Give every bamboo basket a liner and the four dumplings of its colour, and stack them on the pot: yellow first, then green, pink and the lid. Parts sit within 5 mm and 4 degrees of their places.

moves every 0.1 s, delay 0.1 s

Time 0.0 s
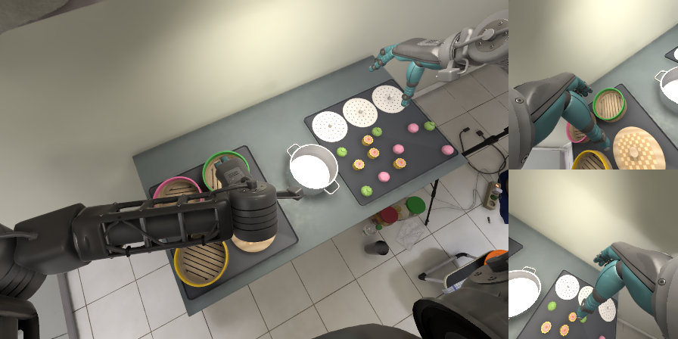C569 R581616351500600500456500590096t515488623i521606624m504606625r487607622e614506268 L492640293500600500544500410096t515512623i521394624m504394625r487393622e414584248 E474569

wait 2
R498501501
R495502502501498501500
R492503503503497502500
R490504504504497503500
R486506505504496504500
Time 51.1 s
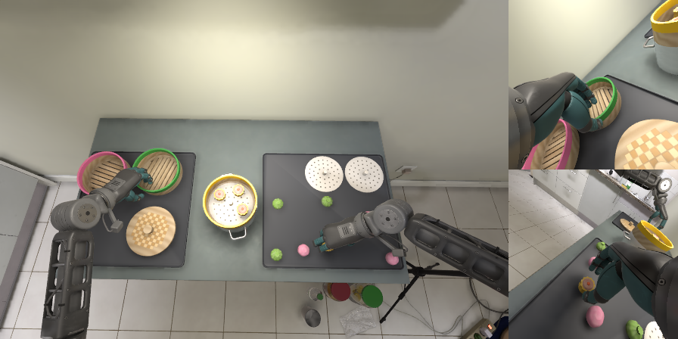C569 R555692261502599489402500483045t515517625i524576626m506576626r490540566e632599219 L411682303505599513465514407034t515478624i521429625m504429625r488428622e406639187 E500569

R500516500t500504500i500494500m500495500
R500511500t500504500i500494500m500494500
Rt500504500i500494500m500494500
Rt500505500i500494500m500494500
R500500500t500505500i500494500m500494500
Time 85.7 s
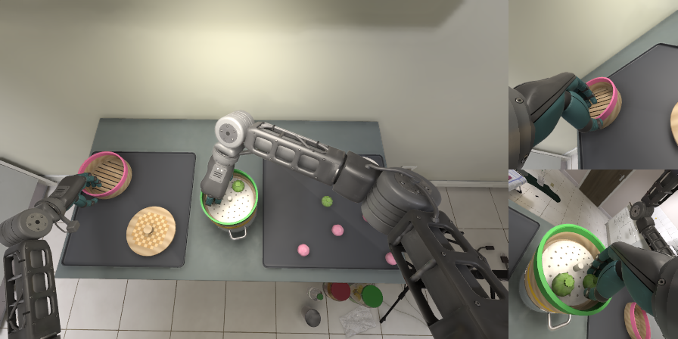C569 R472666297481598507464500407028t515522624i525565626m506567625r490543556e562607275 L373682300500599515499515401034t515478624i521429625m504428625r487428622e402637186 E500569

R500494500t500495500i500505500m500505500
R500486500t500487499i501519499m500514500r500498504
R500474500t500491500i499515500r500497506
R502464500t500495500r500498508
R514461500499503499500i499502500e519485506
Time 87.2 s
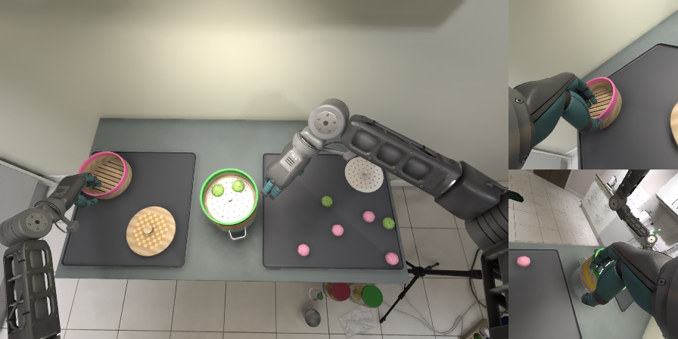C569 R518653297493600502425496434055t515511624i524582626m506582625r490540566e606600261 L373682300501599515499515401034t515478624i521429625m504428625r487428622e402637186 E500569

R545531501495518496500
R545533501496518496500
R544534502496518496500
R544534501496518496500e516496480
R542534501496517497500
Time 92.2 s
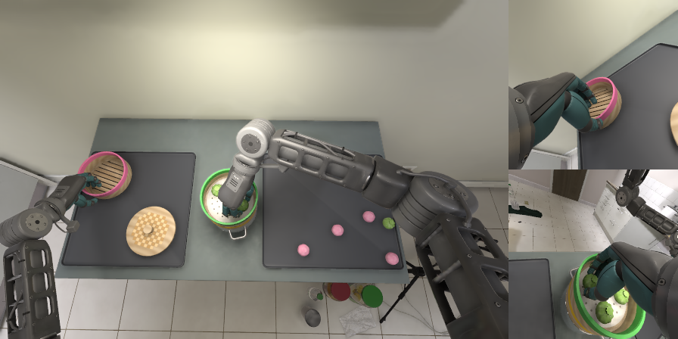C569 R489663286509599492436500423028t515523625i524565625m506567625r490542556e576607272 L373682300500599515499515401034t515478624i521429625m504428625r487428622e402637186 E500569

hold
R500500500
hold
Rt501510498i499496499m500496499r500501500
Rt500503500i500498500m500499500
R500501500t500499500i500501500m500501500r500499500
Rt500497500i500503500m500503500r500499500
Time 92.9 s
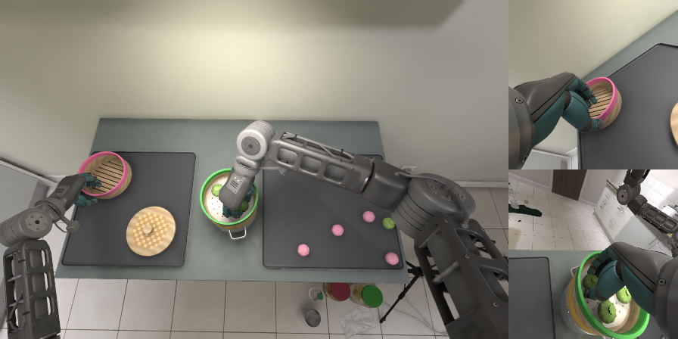C569 R489666286509599492436500423029t515523625i524566626m506567625r490543556e576607272 L373682300500599515499515401034t515478624i521429625m504428625r487428622e402637186 E500569

R500500500t500495500i500505500m500505500
R500494500t500487499i500517499m500515499r500499504
R500486500t500490500i500515500m500512500r500499505
R501473500t500494500i499510500r500499508
R503464500e508484507
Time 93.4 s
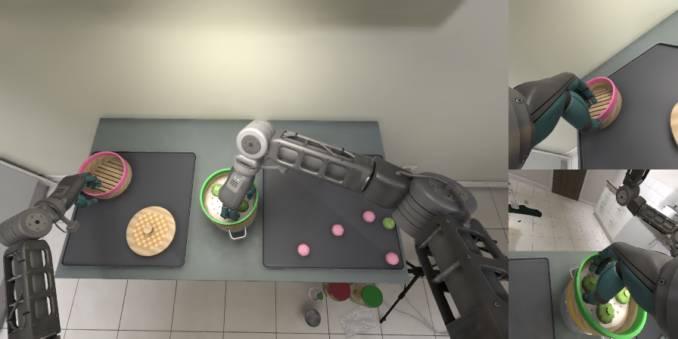C569 R489663286509599493436500423053t514512624i524580625m506580625r490541559e577607272 L373682300500599515499515401034t515478624i521429625m504428625r487428622e402637186 E500569

R516462499t501501500r500500504
R531468499500499500500r500500502
R545484497500498500500
R553499496
R556509496499498499500r500500501
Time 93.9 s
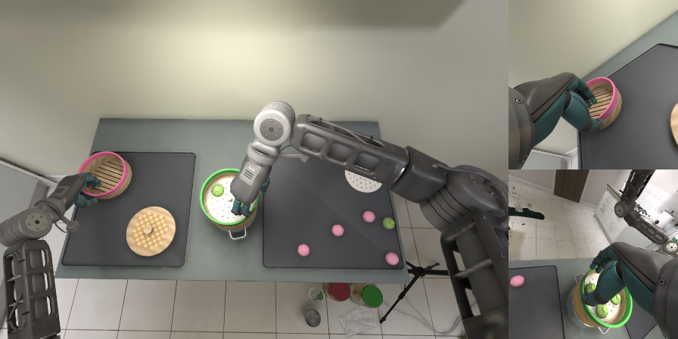C569 R500647286508599493437500423056t515511625i523582626m506582625r490540565e589600272 L373682300501599515499515401034t515478624i521429625m504428625r487428622e402637186 E500569

R555513497500497499500
R554516497500497500500e537494476
R554518497500498500500e535492475
R554518497499498500500e531493475
R553519497499497499500e528493475
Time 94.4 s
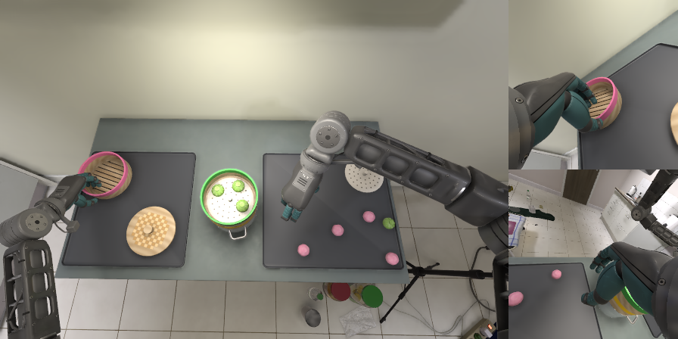C569 R530654284508599494440500420056t515511625i523582626m506582625r490540566e610598259 L373682300501599515499515401034t515478624i521429625m504428625r487428622e402637186 E500569

R553519497
R553519497500498500500
R554519497500497500500
R554519497
R553518497500498499500
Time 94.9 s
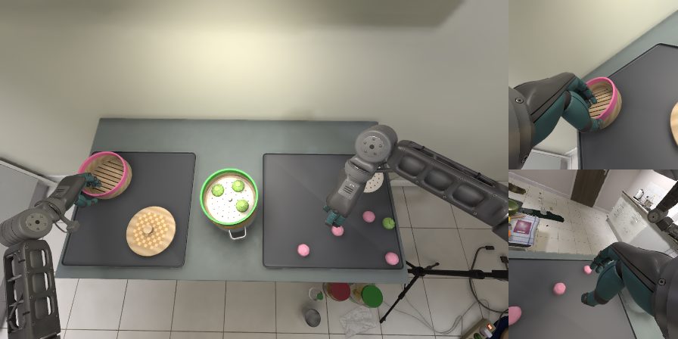C569 R558664282509599493443499418056t515511625i523582626m506582625r490540566e623594246 L373682300501599515499515401034t515478624i521429625m504428625r487428622e402637186 E500569

R553519497500497499500
R553519497500497500500
R553519497500498500500
R553518497500498500500e508492489
R552520497500498499500
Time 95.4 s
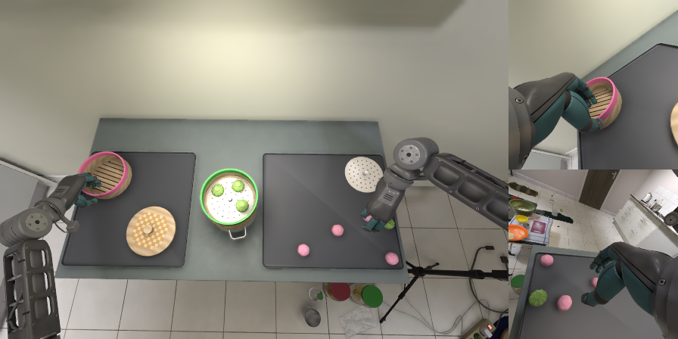C569 R586674280509599494447499415056t515511625i523582626m506582625r490540566e630590236 L373682300501599515499515401034t515478624i521429625m504428625r487428622e402637186 E500569

R545524498501498499500
R535528498
R520525499
R508518500
R501509500500500500500
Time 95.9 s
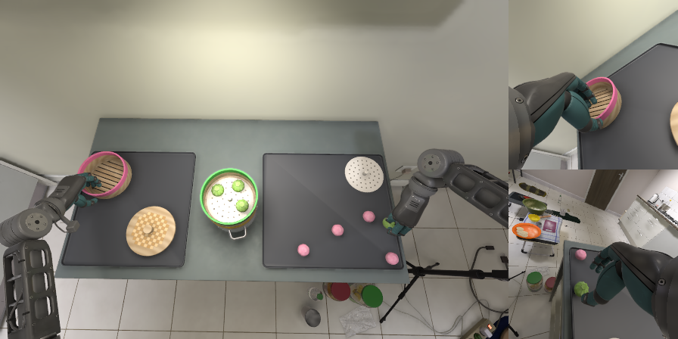C569 R607686279509599494449500414056t515511625i523582626m506582625r490540566e630591234 L373682300500599515499515401034t515478624i521429625m504428625r487428622e402637186 E500569

hold
R500500500
hold
R500501500t500505500i500496500m500495500
R500506500
R500512500i500495500m500495500
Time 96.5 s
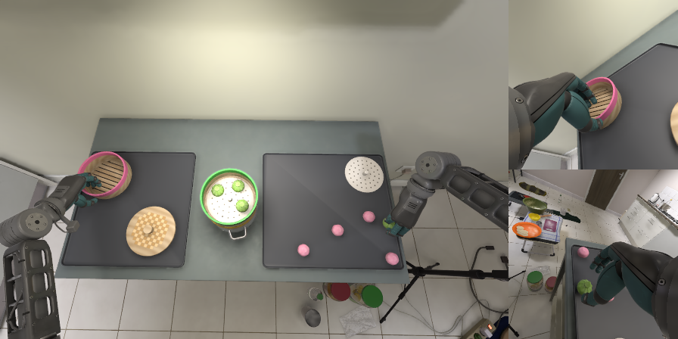C569 R608689279509599494449500414054t515512625i523582626m506581625r490540566e630592234 L373682300500599515499515401034t515478624i521429625m504428625r487428622e402637186 E500569

R500517499t500504500i500495500m500495500
R500519499t500504500i500494500m500495500
R500516500t500504500i500494500m500495500
R500510501t500504500i500494500m500495500
R500505500t500504500i500494500m500495500
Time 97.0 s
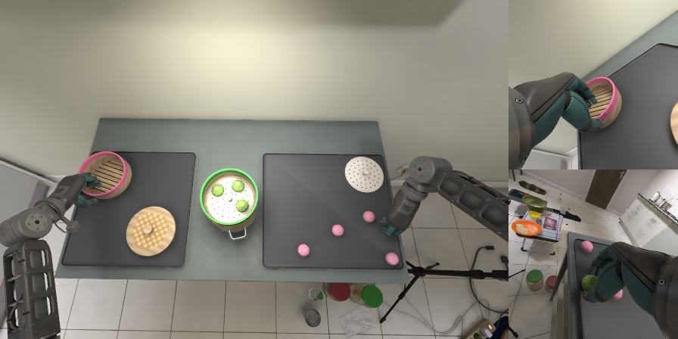C569 R608697278509599494449499414039t515519625i523573626m506573625r490540566e627597236 L373682300500599515499515401034t515478624i521429625m504428625r487428622e402637186 E500569

Rt499505500i500494500m500495500
Rt499505500i500494500m500495500
Rt500501500i500498500m500499500
Rt500505499i500497499m500498499r500500499
R500499500t501510497i499496498m500496498r500500497
R500494500t501513497i499494498m500495498
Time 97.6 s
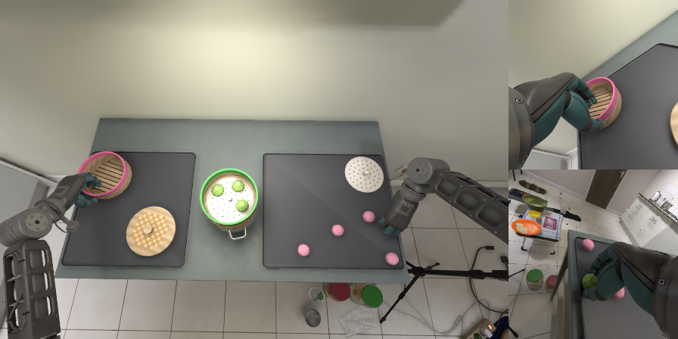C569 R608698278509599494449500414031t515522625i524567626m506568626r490540566e627597236 L373682300500599515499515401034t515478624i521429625m504428625r487428622e402637186 E500569

R500486501r500500497
R498473501t501512498i499493499m500494498r500500497
R493463500500501500500
R479462501500505500500r500500497e509482494
R464467501500510500500e505488499
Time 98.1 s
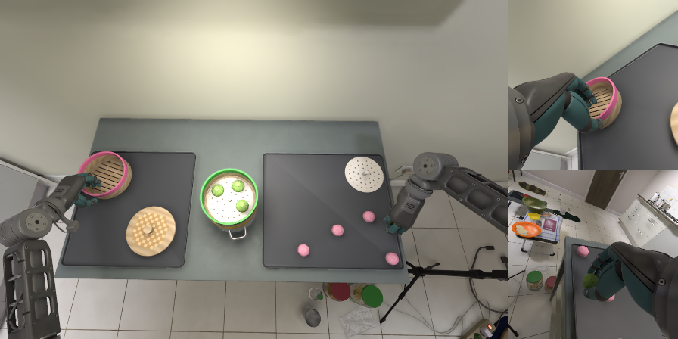C569 R606688278509599494449500414029t515523624i523566626m506567625r490541561e630592234 L373682300501599515499515401034t515478624i521429625m504428625r487428622e402637186 E500569

R455475502500514500500r500501497e503493499
R453480501500517501500e501497500
R454483501500519501500
R455484501500519500500r500501498
R455484502500519500500
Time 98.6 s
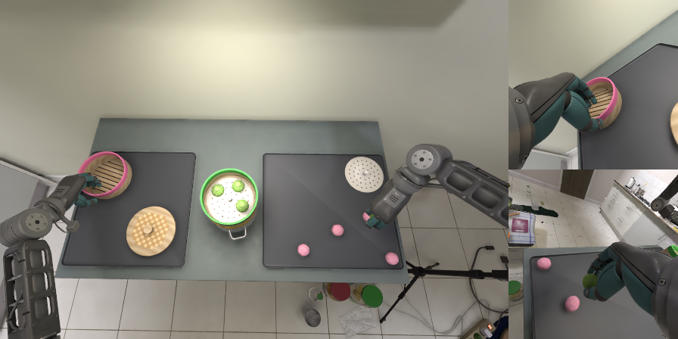C569 R585674279508599492428500430028t515523624i523566626m506567625r490542558e632588233 L373682300500599515499515401034t515478624i521429625m504428625r487428622e402637186 E500569

R455483502500519501500
R455483501500519501500
R455483501500519501500
R455484501500519501500
R456484501500519501500
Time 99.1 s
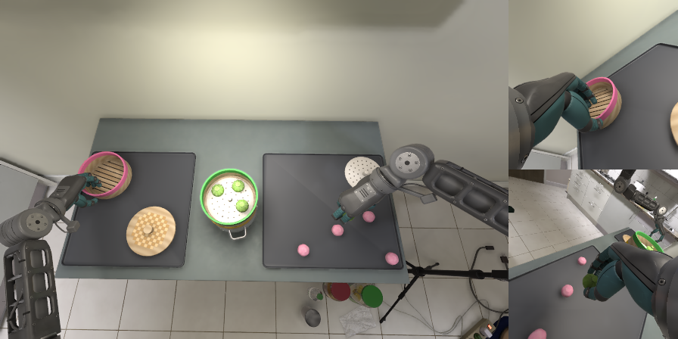C569 R563667280506599491410501456028t515523624i523566626m506567625r490542556e631589233 L373682300500599515499515401034t515478624i521429625m504428625r487428622e402637186 E500569

R456483502500519500500e496501509
R456483502500519500500e495501511
R455483502500519501500e493504512
R455483501500520501500e491506513
R455484501500520500500
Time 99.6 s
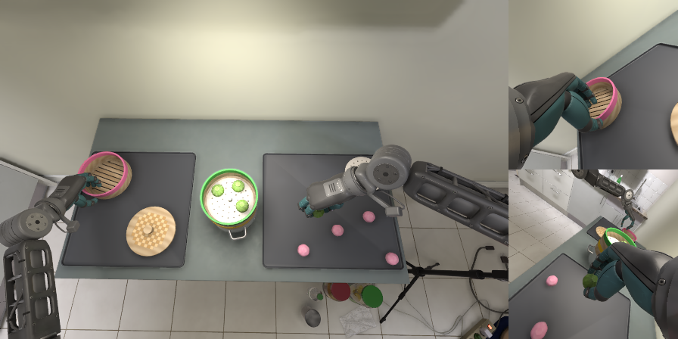C569 R537657281502599489400501492028t515523624i523566626m506567625r490542556e629590238 L373682300500599515499515401034t515478624i521429625m504428625r487428622e402637186 E500569

R455485501500519500500
R454486501500519501500
R454488501500519501500
R453490501500519500500
R453492501500519500500
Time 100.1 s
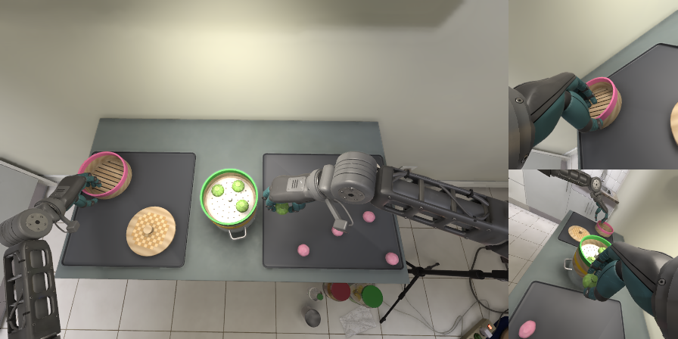C569 R512650282498599489404501527028t515523624i523566626m506567625r490542556e620597248 L373682300500599515499515401034t515478624i521429625m504428625r487428622e402637186 E500569

R452493501500520501500
R452495501500519501500
R450497502500517500500e451521524
R449503502500514500500e449519521
R460519501500509500500e460519509
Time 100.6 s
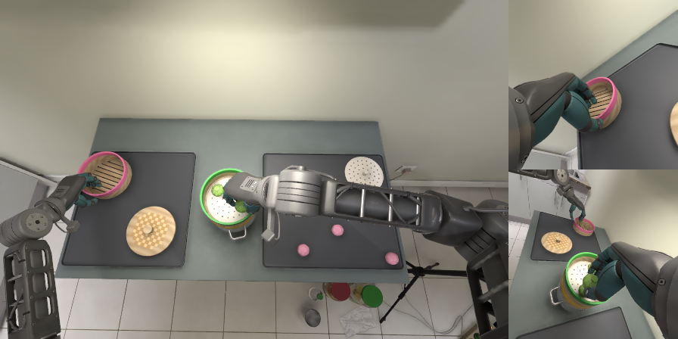C569 R487647283495599490418502557028t515523624i523566626m506567625r490542556e599608261 L373682300500599515499515401034t515478624i521429625m504428625r487428622e402637186 E500569

R475536500500505500500e476519497
R490542500
R498536500
R501525500
R501515500
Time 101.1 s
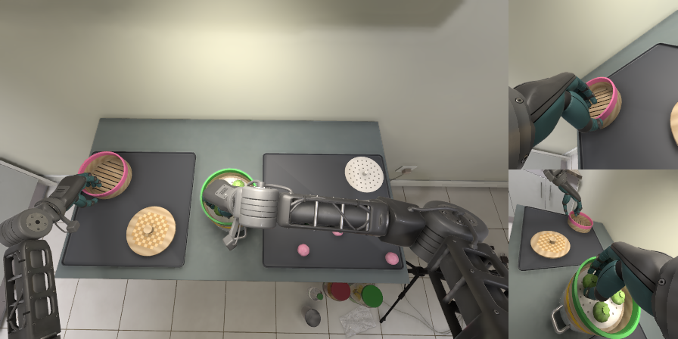C569 R474662283495599491423502564028t515523624i523566626m506567625r490542556e586617261 L373682300500599515499515401034t515478624i521429625m504428625r487428622e402637186 E500569

R500506501
R500502500
R500500500
hold
Rt501509498i500495498m500496499r500501499 L500501500t500496500i500505500m500505500r500505500
R500500500t500503500i500498500m500499500r500501500 L500505500
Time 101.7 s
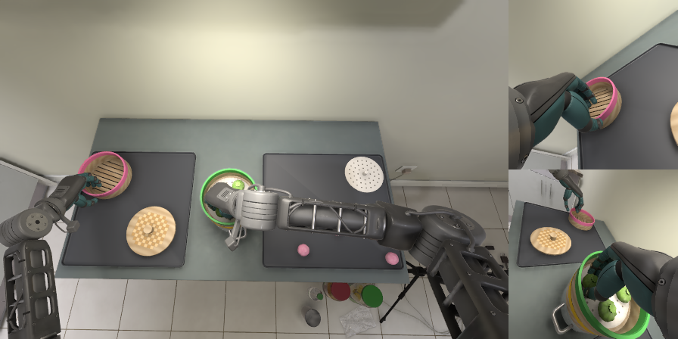C569 R475666283494599491423502564028t515523624i523566626m506567625r490542556e587618260 L373682300500599515499515401034t515478624i521429625m504428625r487428622e402637186 E500569

R500501500t500499500i500501500m500501500r500499500 L501510500i500505500m500505500r500505500
Rt500497500i499504500m500503500r500499501 L501515500t500497500i500505500m500505500r500505500
R500500500t500495500i499505500m500505500 L500518500t500497500i500505500m500505500r500505500
R500494500t500493500i500511500m500509500r500499504 L500518500i500505500m500505500r500505500
R500486500t500497500i500508500m500506500r500499505 L500516500t500497500i500505500m500505500r500505500
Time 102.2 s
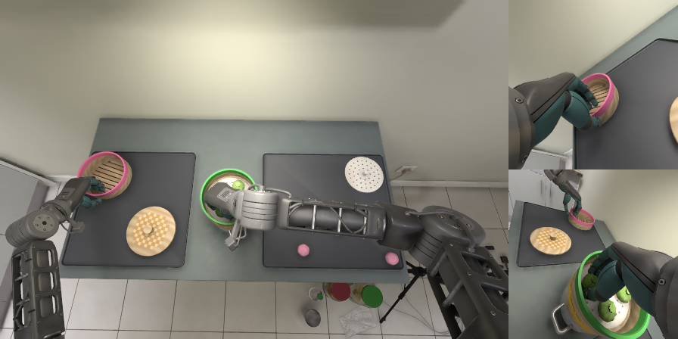C569 R475666283494599491423502564035t515520625i523569626m506570625r490542557e587618260 L373688300501599515499515401022t515473624i521436625m504436625r487436622e403638187 E500569

R500474500i500504500r500498506 L500512500t500497500i500505500m500505500r500505500
R502465501r500499506 L500508500t500496500i500505500m500505500r500506500
R513461504501501500500t500501500e511483509 L500504500t500496500i500506500m500506500r500506500
R526465508501503500500 Lt499496501i500506500m500506500r500506500
R541479513500505499500r500500501 Lt499496501i500506500m500506500r500505500
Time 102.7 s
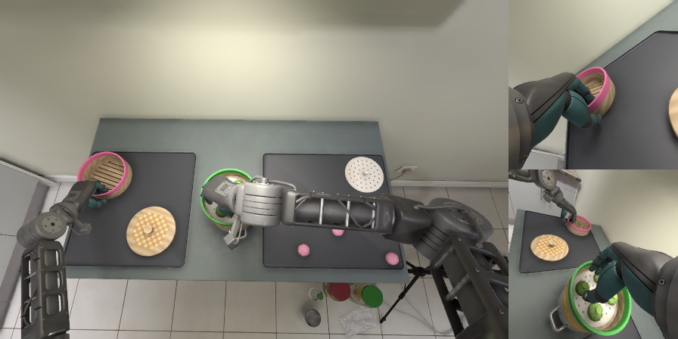C569 R476652284494599492424501565044t515517625i523576626m506576625r490540565e589614263 L373694300500599515499515401010t516468624i521443626m504444626r487444622e403638187 E500569

R549494516500508499500 Lt500495500
R553503517500510499500 Lt501492497i500506497m500502498r500506500
R553505517500511498500 L500499499t502477490i499513493m500505496r501504498
R553507517501512498500e537484476 L500494500t504465482i498520489m501508494r502507497
R552509517501512499500e535483474 L499487500t505462480i498522489m501508496r502508496
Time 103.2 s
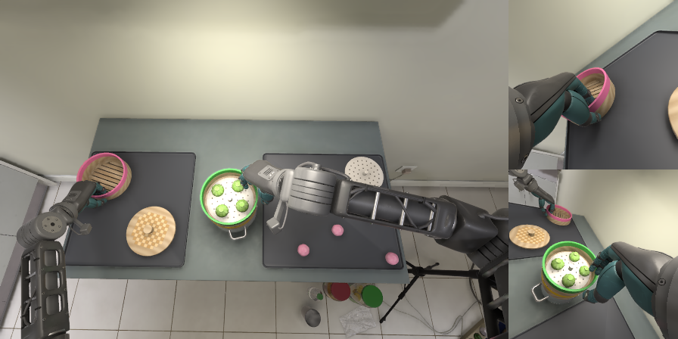C569 R501648292495600493434502575044t515517625i523576626m506576625r490540566e608606254 L373694300501599515499515401002t516465624i521448625m504450624r487450623e403638187 E500569

R552513517501512499500e531484473 L499475500t504464481i497523489m501509496r501506497
R551515517500512498500 L501463500i498524488r501506497
R549518517500512498500 L507453499500503500500t500468483i498527486
R549519517501512499500 L514451497500507500500t499468483
R549521516501512499500 L524458494500512500500e489492492
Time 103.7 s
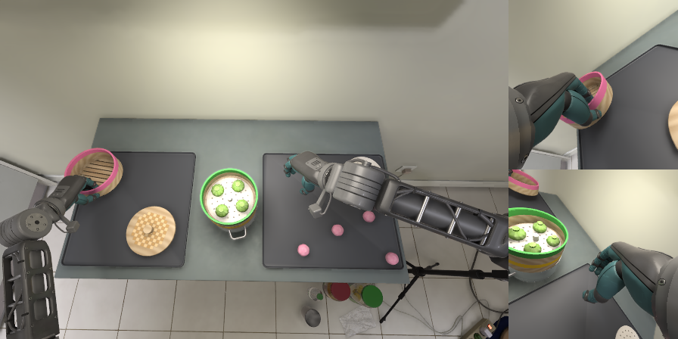C569 R529654301496600495453502588044t515517625i523576626m506576625r490540566e624598241 L374679300501599515498515401000t519461623i521446626m504451624r488452621e401637185 E500569

R550521516501511498500 L530467492500517500500e489492493
R550521516501511498500 L534471492500519500500
R549521516501512498500 L533472493500520500500
R549521516501512499500 L534473492500520500500t498468483
R549521517501512499500 L534473492500519500500
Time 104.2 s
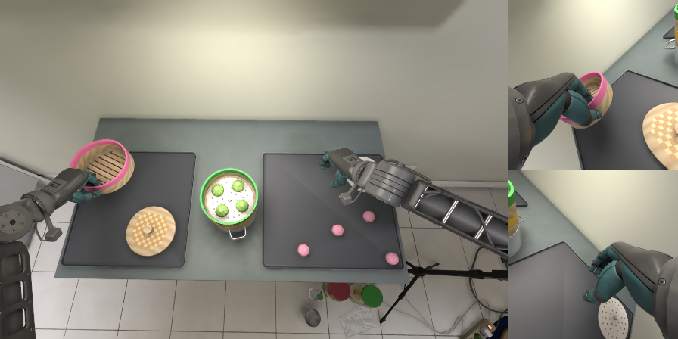C569 R555666309498600497472502596044t515517625i523576626m506576625r490540566e631593231 L390660296504599514469514406000t519462623i521446626m504451624r488452621e394632182 E500569

R550520517500512498500 L534473492500519499500
R549520517500512498500 L534472492500519499500t497468483
R549521516501511499500e501497499 L534472493500519500500
R547522515501510499500 L534476492500519500500
R541525514501507499500 L530492493500517500500
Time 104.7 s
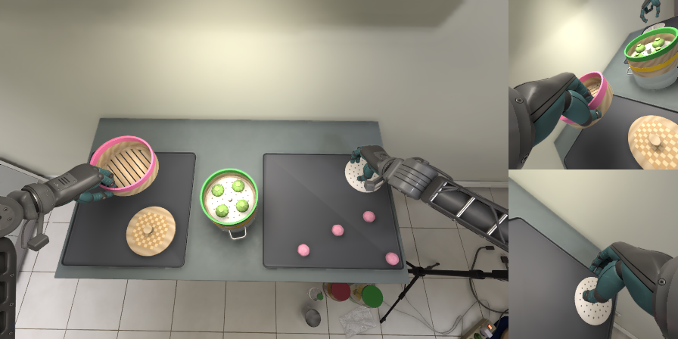C569 R582677318500600498494502600044t515517625i523576626m506576625r490540566e633591227 L408646291508599511439514422000t519462623i521446626m504451624r488452621e386627184 E500569

R531529511501504499500 L524508495500513499500t496468483
R518526505 L513516497500508499500
R508518502500501500500 L504515499
R501509501 L500509500
L500503500500500500500t495468483m501507496
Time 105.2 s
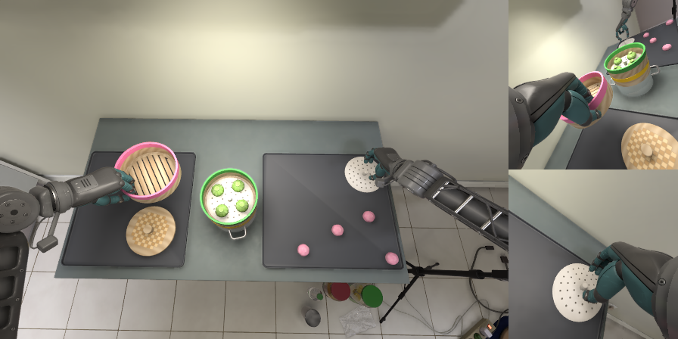C569 R596689322500600499501501600044t515517625i523576626m506576625r490540566e631595228 L418648289511599509424514436000t519462623i521446626m504451624r488451621e385627186 E500569

hold
hold
L500494500
L502487500500501500500
L510479498500503499500t494468483
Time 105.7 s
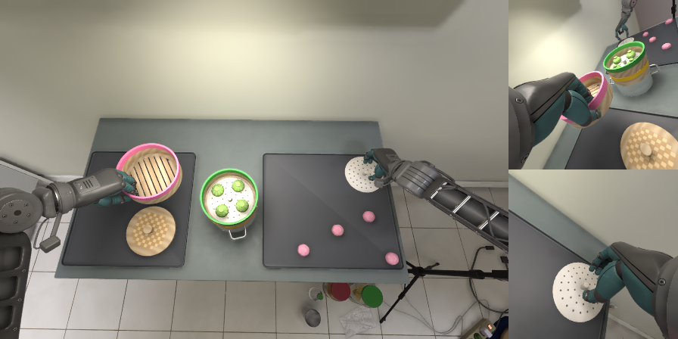C569 R596690322500600499501501600044t515517625i523576626m506576625r490540566e631595228 L418648289511599509424514436000t518462623i521446626m506450625r488451621e385627186 E500569

L521475496501505499500
L536482493501507499500e500503511
L547492491501509499500e503505511
L552498490500510498500e505506512
L552499489500510498500e505506514
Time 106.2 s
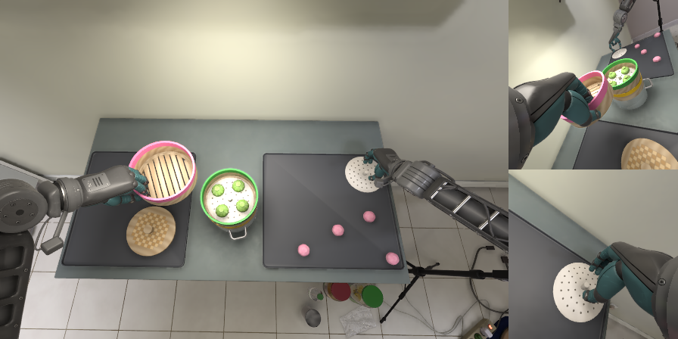C569 R596690322500600499501501600044t515517625i523576626m506576625r490540566e631595228 L432639286513599509418515445000t518462623i521446626m506450625r488451622e384627191 E500569

L552499489501510498500e507508516
L552500489501510498500e509509517
L547504491501507499500t493469484r501506497e512510515
L540508492501504499500e514510509
L525511494
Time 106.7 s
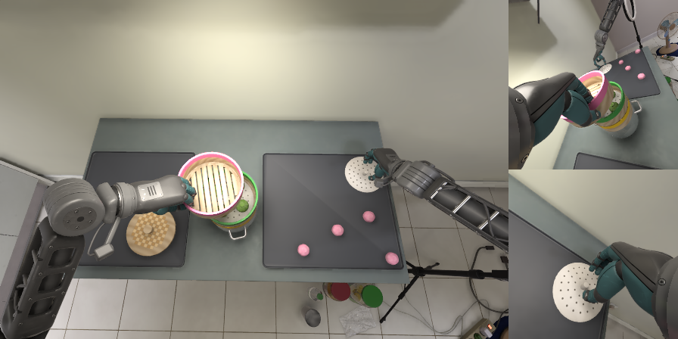C569 R596690322500600499501501600044t515517625i523576626m506576625r490540566e631595228 L459640281516598507410517459000t517462623i521446626m506450625r488450622e387631199 E500569

L511511497
L503508499
hold
hold
hold
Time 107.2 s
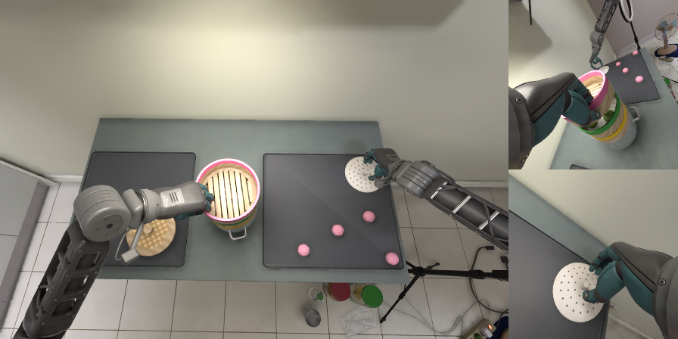C569 R596690322500600499501501600044t515517625i523576626m506576625r490540566e631595228 L466644279517598507410518460000t517462623i521447626m506450625r488450622e390633199 E500569

L498502501499500500500
L497506502
L497509503499500500500
L498510502499500500500
L499510501499500500500
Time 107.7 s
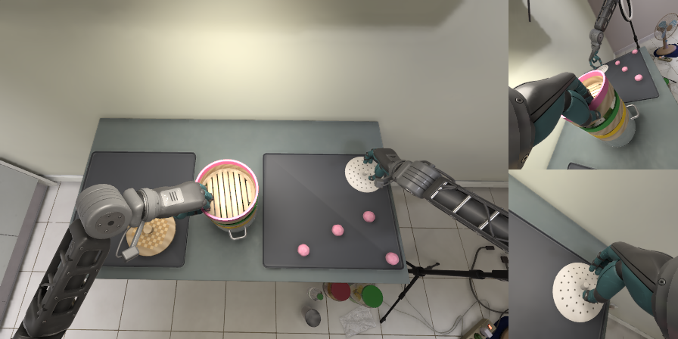C569 R596690322500600499501501600044t515517625i523576626m506576625r490540566e631595228 L465647280517598506410517460000t517462623i521447626m506450625r488450622e390633199 E500569

L500508500m499507496r501507496
L500507500501500499500
L501507501501500498500
L500507501502500497500
L499506502
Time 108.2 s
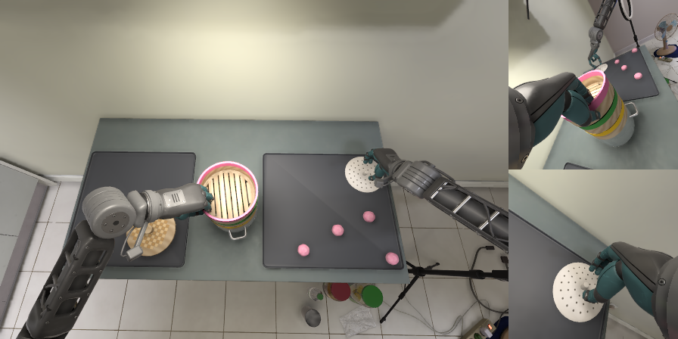C569 R596690322500600499501501600044t515517625i523576626m506576625r490540566e631595228 L466651280518598506410519460000t516462623i521447626m504450625r487450621e391633197 E500569

L499503501501500499500
hold
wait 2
R500505500t500506500i500493500m500495500 L500501500t496483493i499513494m500503498r501504498
R500510500 Lt501500500i500501500m500501500r500501500
R500515500i501493500m500495500 Lt500502500i500498500m500498500r500498500
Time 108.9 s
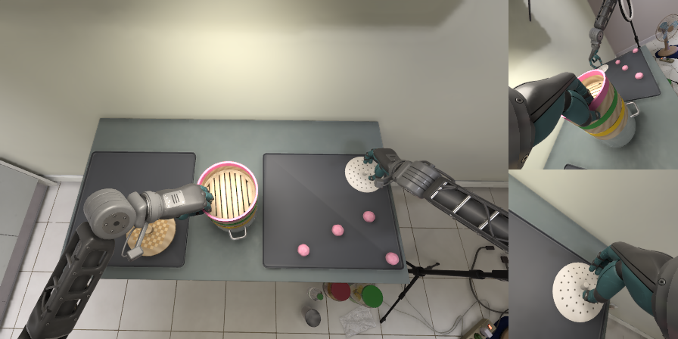C569 R596690322500600499501501600042t515518625i523575626m506575625r490540566e631596228 L465652280520598507410521461000t516463624i520447626m504450625r487450622e391633195 E500569

R500516500t500505500i500493500m500495500 Lt500504500i500496500m500496500r500495500
R501514500t500505500i500493500m500495500 L500496500t499509500i500488499m500486500r500484500
R500509500t500505500i500493500m500495500 L500488500t499523500i500478499m500475500r500478500
R500505500t500505500i500493500m500495500 L500476500t499519500i500480499m500479500r500477500
Rt500505500i500493500m500495500 L497467500t499511500m500486500r501486500e498499511
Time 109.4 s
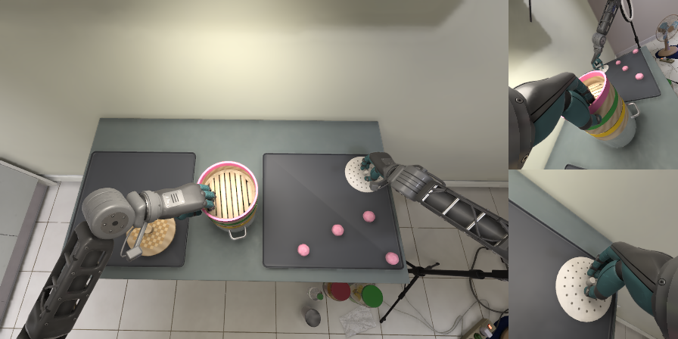C569 R596697322500600499501501600023t515527625i524563626m506567625r490540566e628600229 L465650280520598507410521461023t516473624i520435625m504437625r487436622e390633196 E500569

R500500500t500505500i500492499m500495500 L485465498i501495500e493495507
Rt500506500i500492499m500495500 L471471495499499501500e486490499
Rt500506500m500495500 L459490493498498503500e483487485
Rt500506500i500496500m500495500 L455510493498498504500e487486474
Rm500497500 L457525494498498504500e493488469
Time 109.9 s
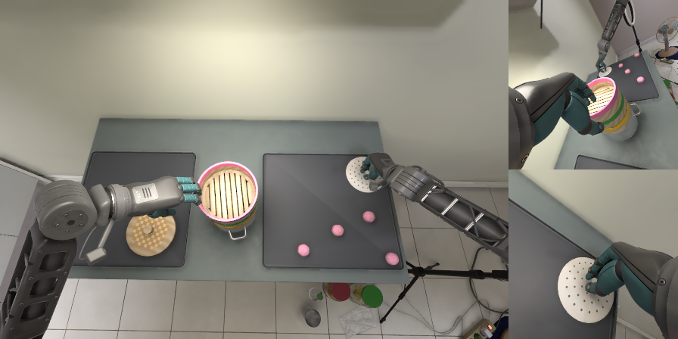C569 R596698322500600499501501600007t515534625i524552625m506560626r490540566e628600229 L454636279518598507411519459048t515485624i521422625m503423625r488422622e385629196 E500569

Rt500505498i499498499m500497498 L460533495498498505500e498490470
Rt500509496i499497498m499496497r500501498 L463538495498497505500
R500499500t500512495i499496497m499494496r500500497 L465541495498497505500
R500495500t500507498i500499500m500495498 L466542495498498505500
R500487500t499504499r500500497 L467541496498498505500
